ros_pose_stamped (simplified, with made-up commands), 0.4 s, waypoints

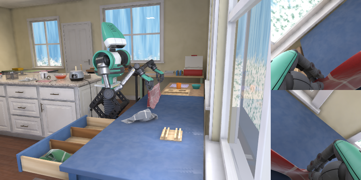R 428 -162 985, -1 0 -100, 100 -2 -1, 0, tips 15 38 125, 25 48 125, 6 50 125, -10 43 56, -22 42 51. L 434 249 986, 0 1 -100, -100 0 0, 0, tips 15 -36 125, 24 -50 126, 6 -49 125, -10 -43 56, -22 -42 51. Base. Camera 863 -1789 1329, -32 93 -20, 95 32 -3
right_pose: {position: {x: 0.4281, y: -0.1617, z: 0.9851}, orientation: {x: -0.713, y: -0.701, z: 0.002, w: 0.003}}
right_gripper: {position: 0.0000}
right_thumb: {thumb_x: 0.0145, thumb_y: 0.0375, thumb_z: 0.1249}
right_index: {index_x: 0.0248, index_y: 0.0480, index_z: 0.1250}
right_middle: {middle_x: 0.0065, middle_y: 0.0497, middle_z: 0.1253}
right_ring: {ring_x: -0.0102, ring_y: 0.0433, ring_z: 0.0559}
right_little: {little_x: -0.0220, little_y: 0.0420, little_z: 0.0510}
left_pose: {position: {x: 0.4336, y: 0.2491, z: 0.9865}, orientation: {x: -0.706, y: 0.708, z: 0.002, w: 0.005}}
left_gripper: {position: 0.0000}
left_thumb: {thumb_x: 0.0152, thumb_y: -0.0360, thumb_z: 0.1247}
left_index: {index_x: 0.0236, index_y: -0.0501, index_z: 0.1256}
left_middle: {middle_x: 0.0060, middle_y: -0.0495, middle_z: 0.1249}
left_ring: {ring_x: -0.0104, ring_y: -0.0430, ring_z: 0.0556}
left_little: {little_x: -0.0220, little_y: -0.0415, little_z: 0.0508}
base: {forward: 0.0000, left: 0.0000, turn_left: 0.000}

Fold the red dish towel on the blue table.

right_pose: {position: {x: 0.4786, y: -0.1629, z: 0.9365}, orientation: {x: -0.713, y: -0.701, z: 0.003, w: 0.005}}
right_thumb: {thumb_x: 0.0206, thumb_y: 0.0790, thumb_z: 0.1018}
right_index: {index_x: 0.0165, index_y: 0.0293, index_z: 0.1158}
right_middle: {middle_x: 0.0036, middle_y: 0.0304, middle_z: 0.1129}
right_ring: {ring_x: -0.0104, ring_y: 0.0430, ring_z: 0.0554}
right_little: {little_x: -0.0216, little_y: 0.0420, little_z: 0.0511}
left_pose: {position: {x: 0.4846, y: 0.2482, z: 0.9388}, orientation: {x: -0.706, y: 0.708, z: 0.003, w: 0.002}}
left_thumb: {thumb_x: 0.0211, thumb_y: -0.0773, thumb_z: 0.1020}
left_index: {index_x: 0.0177, index_y: -0.0293, index_z: 0.1155}
left_middle: {middle_x: 0.0043, middle_y: -0.0320, middle_z: 0.1135}
left_ring: {ring_x: -0.0107, ring_y: -0.0427, ring_z: 0.0557}
left_little: {little_x: -0.0215, little_y: -0.0413, little_z: 0.0509}
base: {forward: 0.0000, left: 0.0001, turn_left: 0.000}
